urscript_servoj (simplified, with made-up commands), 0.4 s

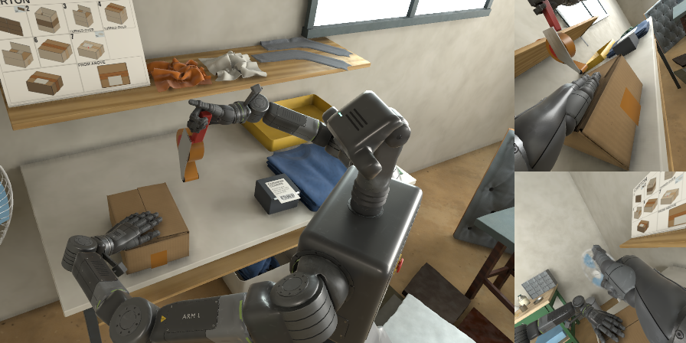R joints 56 56 -43 96 137 -39 6, 514 -151 1167, -14 96 -26, 92 22 31, 0, tips 65 95 79, 22 45 73, 5 42 70, -12 44 73, -30 52 82. L joints 60 22 -61 48 122 -68 -88, 558 54 851, 0 -43 -90, 1 90 -43, 31, tips 56 -104 75, 27 -145 95, 4 -154 102, -18 -145 97, -40 -123 86. Torso joints 310. Base. Camera -81 680 1805, 34 -72 -60, -86 -49 10
right: servoj([0.9817, 0.9755, -0.7508, 1.6738, 2.3859, -0.6773, 0.1119])
right: rq_move(255)
right: set_thumb([0.065, 0.095, 0.079])
right: set_index([0.022, 0.045, 0.073])
right: set_middle([0.005, 0.042, 0.070])
right: set_ring([-0.012, 0.044, 0.073])
right: set_little([-0.030, 0.052, 0.082])
left: servoj([1.0541, 0.3754, -1.0707, 0.8389, 2.1271, -1.1803, -1.5368])
left: rq_move(173)
left: set_thumb([0.056, -0.104, 0.075])
left: set_index([0.027, -0.145, 0.095])
left: set_middle([0.004, -0.154, 0.102])
left: set_ring([-0.018, -0.145, 0.097])
left: set_little([-0.040, -0.123, 0.086])
set_torso([0.310])
set_base([0.000, 0.000, 0.0000])

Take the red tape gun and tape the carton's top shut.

right: servoj([1.0106, 0.9548, -0.7682, 1.6335, 2.3624, -0.6868, 0.1266])
right: set_thumb([0.064, 0.096, 0.079])
right: set_index([0.022, 0.044, 0.070])
right: set_middle([0.005, 0.042, 0.067])
right: set_ring([-0.012, 0.044, 0.070])
right: set_little([-0.029, 0.051, 0.080])
left: servoj([1.0514, 0.3672, -1.0681, 0.8207, 2.1253, -1.1847, -1.5482])
left: rq_move(178)
left: set_thumb([0.055, -0.104, 0.075])
left: set_index([0.027, -0.145, 0.096])
left: set_middle([0.004, -0.150, 0.106])
left: set_ring([-0.018, -0.142, 0.100])
set_base([0.000, 0.000, 0.0003])
